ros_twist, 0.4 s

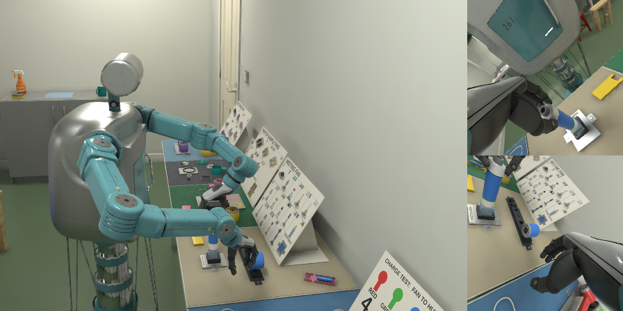R 481 -301 133, 0 0 -100, 71 70 0, 44, tips 15 17 124, 23 76 125, 6 76 125. L 386 -69 182, 0 0 -100, 99 16 0, 29, tips 14 -23 124, 25 -67 126, 5 -68 125. Base. Camera 440 -1494 920, 1 94 -34, 100 0 2

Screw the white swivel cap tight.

right_twist: {linear: {x: 0.000, y: 0.000, z: 0.000}, angular: {x: 0.00, y: 0.00, z: 0.00}}
right_gripper: {position: 0.045}
right_thumb: {thumb_x: 0.000, thumb_y: 0.000, thumb_z: 0.000}
right_index: {index_x: 0.000, index_y: 0.000, index_z: 0.000}
right_middle: {middle_x: 0.000, middle_y: 0.000, middle_z: 0.000}
left_twist: {linear: {x: 0.000, y: -0.002, z: 0.001}, angular: {x: 0.01, y: -0.01, z: 1.30}}
left_gripper: {position: 0.043}
left_thumb: {thumb_x: 0.002, thumb_y: 0.019, thumb_z: 0.000}
left_index: {index_x: -0.002, index_y: -0.020, index_z: 0.000}
left_middle: {middle_x: 0.001, middle_y: -0.016, middle_z: 0.000}
cmd_vel: {linear: {x: 0.000, y: 0.000}, angular: {z: 0.000}}
